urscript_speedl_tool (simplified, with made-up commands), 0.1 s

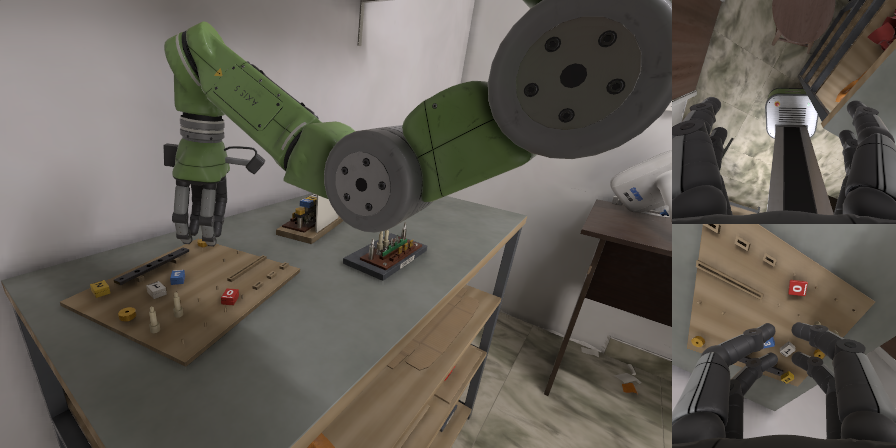R -201 236 524, -9 100 0, 6 1 -100, 16, tips 18 -16 147, 18 16 147, -18 16 147, -18 -15 146. L -255 166 66, 0 100 0, 16 0 99, 126, tips 18 74 147, 18 -74 147, -18 -74 147, -18 74 147. Base. Camera 357, 2 37 93, 100 -6 0

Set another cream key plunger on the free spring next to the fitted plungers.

right: speedl(in_tool([-0.112, 0.185, 0.112, 0.00, -0.01, -0.03]), a=5)
right: rq_move(222)
right: set_thumb([0.000, 0.000, 0.000])
right: set_index([0.000, 0.000, 0.000])
right: set_middle([0.000, 0.000, 0.000])
right: set_ring([0.000, 0.000, 0.000])
left: speedl(in_tool([-0.002, -0.003, -0.001, 0.00, 0.00, 0.00]), a=5)
left: rq_move(0)
left: set_thumb([0.000, 0.000, 0.000])
left: set_index([0.000, 0.000, 0.000])
left: set_middle([0.000, 0.000, 0.000])
left: set_ring([0.000, 0.000, 0.000])
set_base([0.000, 0.000, 0.00])
